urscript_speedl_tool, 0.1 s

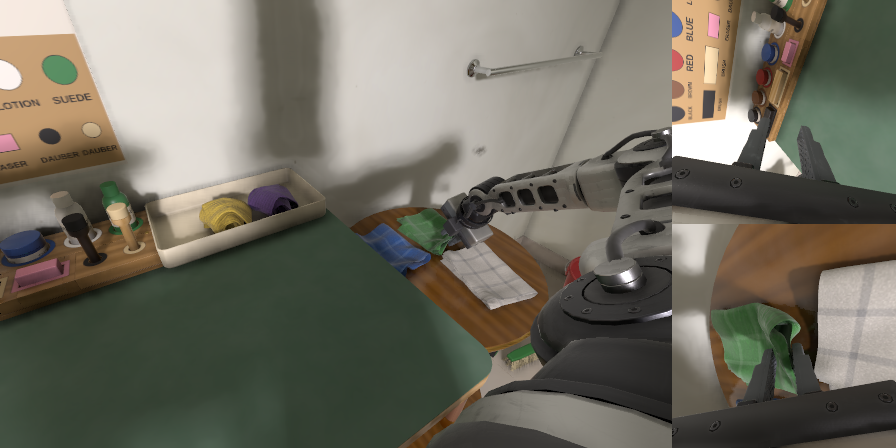R 282 486 642, -5 85 52, 43 49 -76, 20. L -364 162 124, -49 64 59, 41 77 -49, 34. Base. Head -45 35. Camera 1138, 0 57 82, 100 0 0

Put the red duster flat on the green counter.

speedl(in_tool([0.000, -0.001, -0.003, 0.00, 0.00, 0.00]), a=5) # right
rq_move(208) # right
speedl(in_tool([0.000, 0.000, 0.000, 0.00, 0.00, 0.00]), a=5) # left
rq_move(177) # left
set_base([0.000, 0.000, 0.00])
set_head([0.00, 0.00])
